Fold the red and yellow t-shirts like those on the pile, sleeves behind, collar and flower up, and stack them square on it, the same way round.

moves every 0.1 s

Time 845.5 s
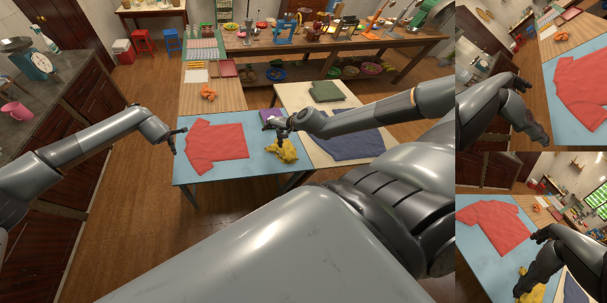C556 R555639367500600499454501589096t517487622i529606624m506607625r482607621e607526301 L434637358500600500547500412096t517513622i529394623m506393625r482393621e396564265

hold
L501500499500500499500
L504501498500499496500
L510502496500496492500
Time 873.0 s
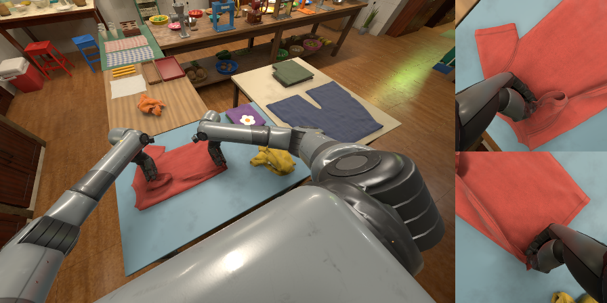C556 R491660341540562432469579553000t516547620i524556624m506557625r487551621e561591323 L416659324536562430528422445000t516455621i524444625m506444624r487450621e405590255

R501502500501500501500 L496502508505500503500
L495502508505500503500
R501501501 L495502508505500502500
R500501501501500500500 L495502508505500502500
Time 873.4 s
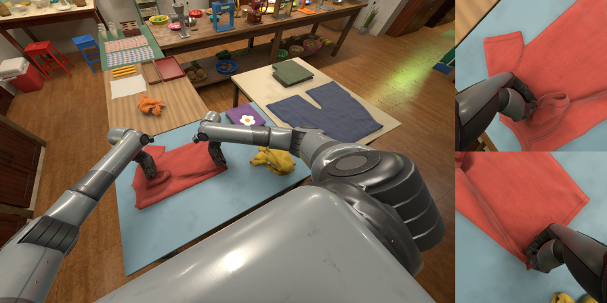C556 R491660341539563433468578554000t516547620i524556624m506557625r487551621e561591323 L413660329533569436532428439000t516455621i524444625m506444624r487450621e405590255

R500502500 L495502508505500503500
R500502500501500501500 L495502508505500503500
L496502508505500503500
R501501501 L496502508504500502500
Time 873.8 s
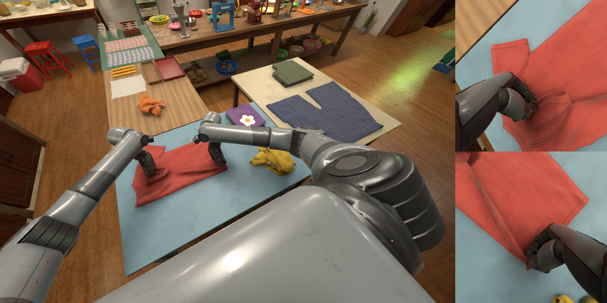C556 R491661342539564434467577555000t516547620i524556624m506557625r487551621e562591323 L411661332530575441535434433000t516455621i524444625m506444624r487450621e405590255

L497501505503500501500
hold
hold
hold
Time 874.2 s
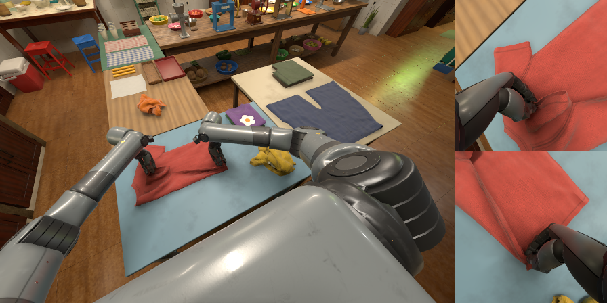C556 R491661342539564434467577555000t516547620i524556624m506557625r487551621e562591323 L410662334530577443535436432000t516455621i524444625m506444624r487450621e405590255

R500500500t505522489 Lt505475487i498519492m500509496
R499500501t503512494i499488495m500493496r500502500 L500499501t504485493i499513495m500506497r500498500
R499499502t502497501i500498499m500499499r499507500 Lt502501500i500502499m500499500r499493500
R499499503t501489503i500502500m500502500r499508500 L499499501t501508502i500499500m500497500r499492500
R499499503t501484503i501506500m500506500r499508500 L499499501t501514502i501493500m500493500r499490500
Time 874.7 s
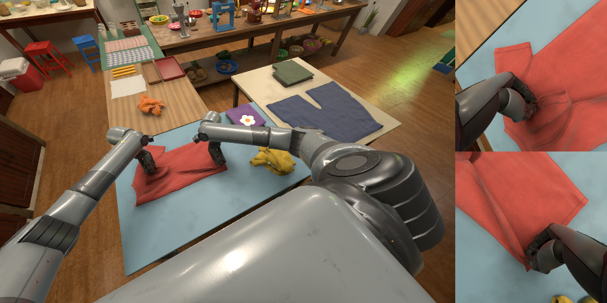C556 R491661343539564434467577555000t516542622i524557624m506557624r487557621e561591323 L410662334530577443535436432000t516458622i524443625m506443624r487444621e405590256

R499499502i500504500m500503500r500503500 L500499502t501511502i500496500m500496500r500496500
R499499502t500490501i501507500m500506500r499506500 L500499501t500510501i501493500m500493501r499493500
R499499502t500497500i500502500m500502500r500503500 L499499501t500502500i500498500m500498500r500498500
R498499502t500496500i500505500m500506500r499507500 L499499501t500505500i501495500m500495500r499494500
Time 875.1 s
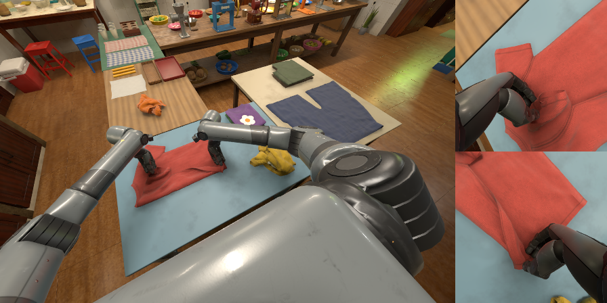C556 R490661343539564434467577555018t517529624i525564624m506563625r486563621e560591323 L410661335530577443535436432017t517470624i525437625m506436625r486437621e405590256

R498499503501500500500t500498500i500502500m500503500r500503500 L499498501t500501500i500498500m500499500r500498500
R497497506503500501500t500496500i500505500m500505500r500505500 L498495503502500502500t500505500i500495500m500495500r500495500
R495494509505500503500i500503500m500502500r500502500 L497492505505500503500t500502500i500498500m500498500r500498500
R495493510506500504500t500496500i500504500m500503500r500504500 L498491505506500503500t500504500i500496500m500496500r500496500
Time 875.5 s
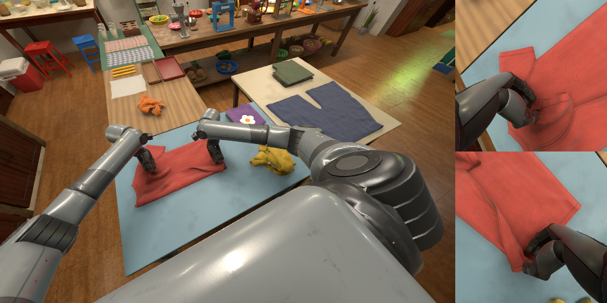C556 R489660346538568437466574558025t517526623i525568624m506568625r486568621e560590324 L409659336528579446537439430025t517474624i525433625m506433624r486433621e404589255

R495493511506500504500m500502500 L497490505506500503500t500502500i500498500m500498500r500498500
R494493511506500503500t500497500i500503500m500503500r500503500 L497489505506500503500t500504500i500496500m500496500r500496500
R494493511506500503500m500503500r500502500 L497490506506500503500t500502500i500498500m500498500r500498500
R494493510506500504500t500497500i500503500m500503500r500503500 L497490506506500503500t500504500i500497500m500497500r500497500
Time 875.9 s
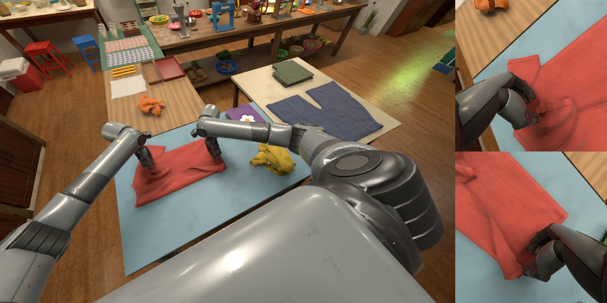C556 R486657351534575443462566565032t517523623i526571624m506571625r485571621e561589324 L408655339524585454539448424031t517477624i526429625m506429625r485429621e402589253

R495493510505500504500 L498490505506500502500m500498500r500498500e493497495
R497496506503500502500 L499494503t500502500r500498500
L499498501501500501500
hold
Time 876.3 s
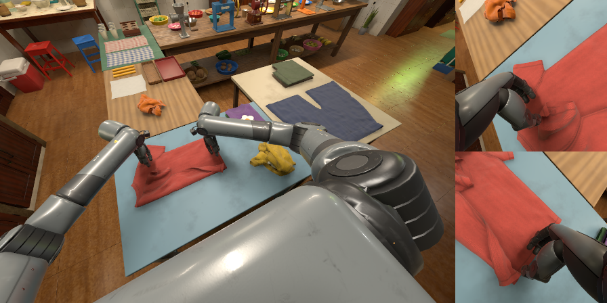C556 R485655354531579447460561568036t517521623i526573624m506573625r485573621e561589325 L407652341522588458540453421036t517479624i526427625m506427625r485427621e400588251

hold
R504500493506500503500t500501500i500499500m500499500r500499500 L501502497503500501500
R508499487512500507500t500502500i500498500m500498500r500498500 L502503495506500503500t500499500i500501500m500501500r500501500
R509499483513500508500t500504500i500499500m500499500 L502502493507500504500
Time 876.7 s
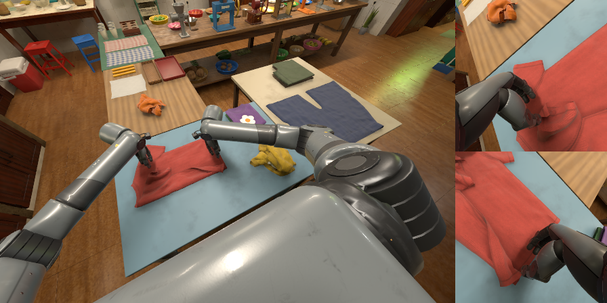C556 R486655352527585454457553573034t517522623i526572624m506572625r485573621e568589322 L407653340519590462541457420035t517479624i526427625m506427625r485427621e399590248

R508499483513499508500t501509499i500497500m500498500r500498500 L503501494507500503500
R508500484513499508500t500501500i500501500m500499500 L502503495506500503500r500501500
R507500485513500508500t501506499i500496500m500497500r500498500e529498483 L501504495506500503500t500499500i500501500r500501500
R507500484513500508500t500497500i500499500m500498500 L502503494507500503500m500501500
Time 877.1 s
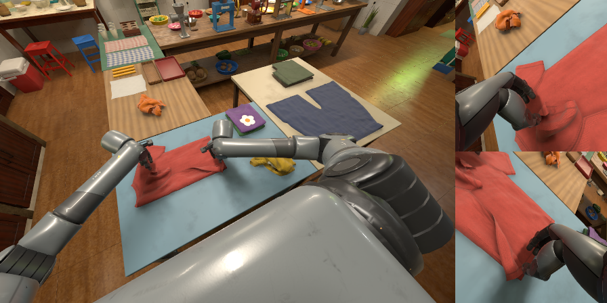C556 R489655346516595473451531581028t517527623i526571624m506570625r485571621e581590315 L408655338515595471543468416034t517478624i526428625m506428625r485428621e397592241

R508500483513499508500t500502500r500498500 L502502494507500503500m500501500r500501500
R509501484513499508500t500509498i500496499m500497499 L502503494507500503500t500499500
R508501485513499508500t500499500i500501500m500499500r500498500 L503503494507500504500r500501500
R508501485513499508500t500503500i500497500m500498500 L502503495506500504500t500496500i500503500m500501500
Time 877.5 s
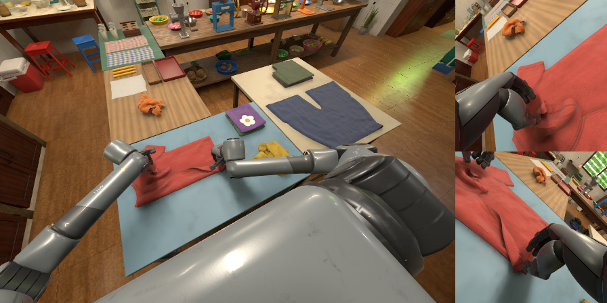C556 R492656339504600493447508585019t517532622i525567624m506567624r486568621e591590305 L408656336509598482545480413032t517477624i526429625m506429625r485429621e397595234

R508501485513500508500t500496502i500501501r500498500 L502503496506500503500t500499500i500501500
R508501484513500508500t500500501 L502504496505500502500
R508502485513499508500t501509498i500495499m500496499 L501504498503500501500
R505506490511500507500t500499500i500498500m500499500 L500504499502500501500
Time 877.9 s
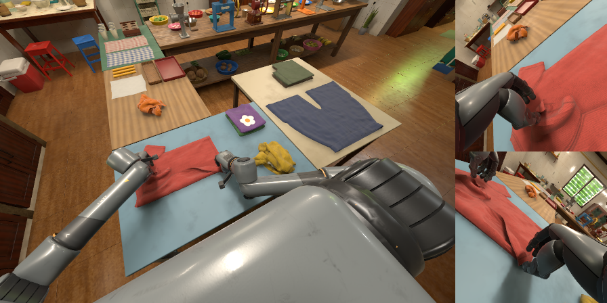C556 R495656333492599513447484583019t517531623i525567625m506566624r486567621e599591292 L409658335506599489545488412030t517476624i526430625m506430624r485429621e397596230

R503510496508500505500 L500504500502500501500
R502510499507500504500m500502501e502505488 L500505500502500501500
R501510499507500504500e501505488 L500505499502500501500
R501510498507500505500e500506486 L501504499502500501500
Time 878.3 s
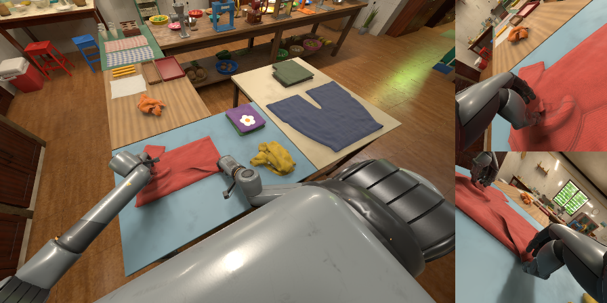C556 R496659332485596525449471581021t517528624i525566625m506566625r486567621e600594285 L409659334504600492545491411030t517476624i526430625m506430624r485429621e398597228

R502510497508500505500t500499500 L501503499502500501500
R502510498508500505500 L500504499502500501500
R501509498506500504500 L500504500502500501500
R499506502503500502500 L500505500502500501500
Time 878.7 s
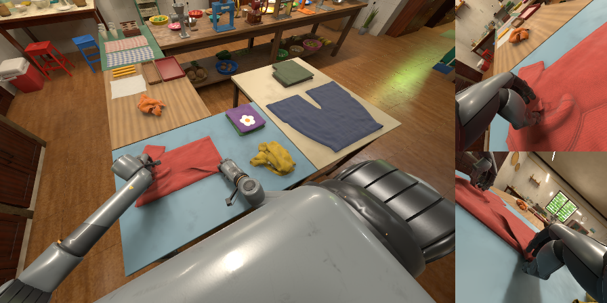C556 R496664331478591535451459577022t517528624i525566625m506566625r486567621e600596279 L409661334502600495546495411030t517476624i526430625m506430624r485429621e398598227

R497502505501500501500 L500505499502500501500
R496500507 L501504499502500501500
R496500507 L501503500502500501500
R496500507 L500504500502500501500
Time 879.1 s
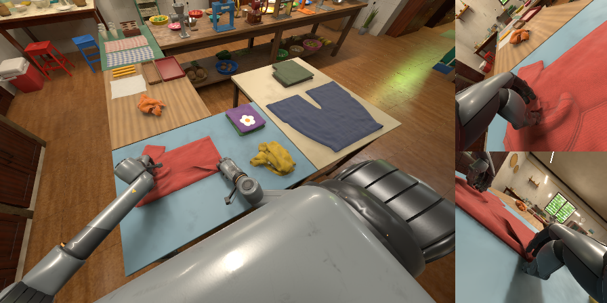C556 R495664334477591536452458577022t517528623i525566625m506566625r486567621e599598280 L409663334501600498546498411030t517476624i526430625m506430624r485429621e399600226

R496500507 L500504499502500501500
R497500505 L500503499
Le498498500
hold
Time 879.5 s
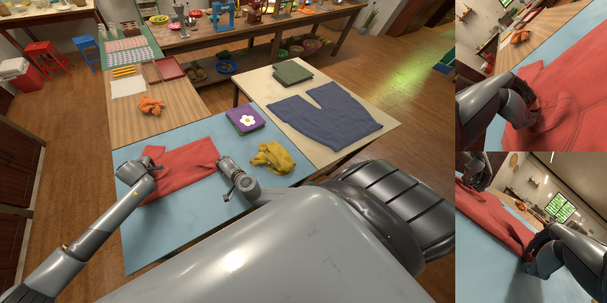C556 R494664336477591536452458577022t517528623i525566625m506566625r486567621e597598281 L409664334500600500546500411030t517476624i526430625m506430624r485429621e399600225

hold
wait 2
Rt500502500i500499500m500499500r500495500 Lt500498500i500501500r500505500
Rt500507498i500496499m500497499r501494500 Lt501491498i500505499m500502499r501506500
Rt501515496i499492498m500495498 Lt500496500i500504500m500504500r500504500
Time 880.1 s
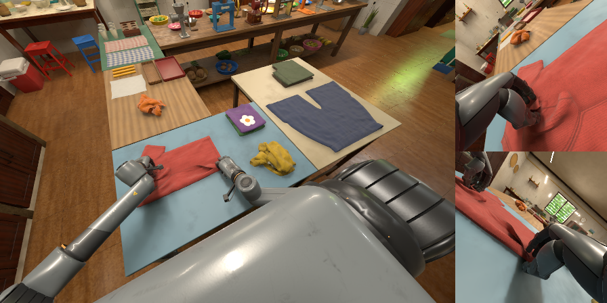C556 R494664336477591536452458577019t517530623i525565624m506565625r486563621e597598281 L409664334500600500546500411027t517474623i525432625m506430624r486433621e399600225

Rt502523492i499487496m500493497r500497500 Lt501491498i500505499m500503499r500503500
Rt500497501i500501500m500500501r500501500 Lt499502501i500500501m500501501r500499500
Rt500499501i500500501m500499500r500498500 Lt500498500i500502500m500501500r500502500
Rt501504499i500496499m500498500r500497500 Lt501489497i499507498m500504499r500504500
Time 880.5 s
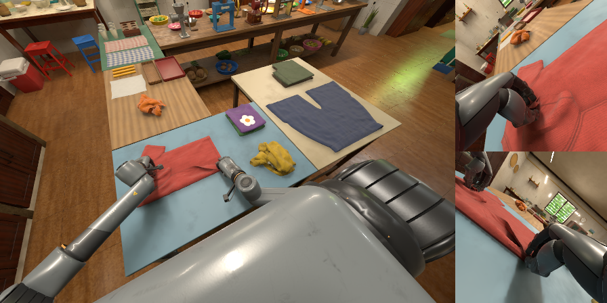C556 R494664336477591536451458577006t517538621i525560623m506562624r486561621e597598281 L409664334500600500546500411020t517470623i525435625m506433624r486435621e399600225

Rt499493502i500503501m500501500r500502500 Lt502481494i499512496m500506498r500505500
Rt499494502i500503501r500500499 Li499510497m500506498
Rt500500501i500500501m500500501r500498500 Lt501492497r500503500
Rt501513496i499493498m500496499 Lt501487494i499509497m500505499
